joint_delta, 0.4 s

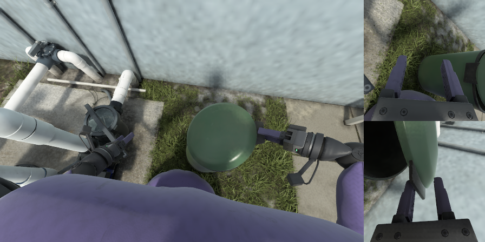R joints 2 35 20 105 95 -79 3, 344 -212 500, 32 78 -53, 7 54 84, 26. L joints -26 38 -3 105 -29 1 -82, 289 240 385, 78 -22 -59, 18 -82 54, 48. Torso joints 14. Camera 194 9 901, 35 6 -93, 16 -99 0

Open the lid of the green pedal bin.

R630599371703423457762499 L555615401510607283563500
